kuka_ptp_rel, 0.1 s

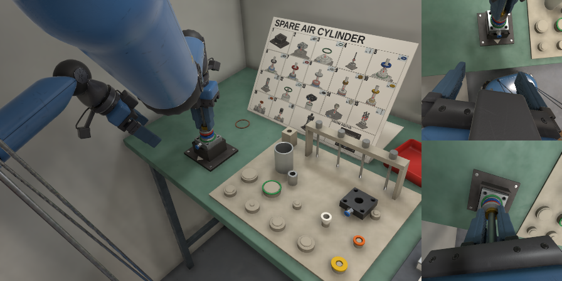R joints -41 35 48 0 -83 -158, 494 142 907, 0 0 -100, 32 -95 0, 23. L joints 10 -30 126 17 -71 -35, 353 203 955, 46 -19 -86, -39 -92 0, 94. Torso joints 819. Base. Camera -8 -416 1431, 53 58 -61, 64 -75 -15

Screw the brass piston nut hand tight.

R: PTP_REL {A1 0.01, A2 0.04, A3 -0.17, A4 0.02, A5 0.11, A6 6.23}
R: GRIP(17.1)
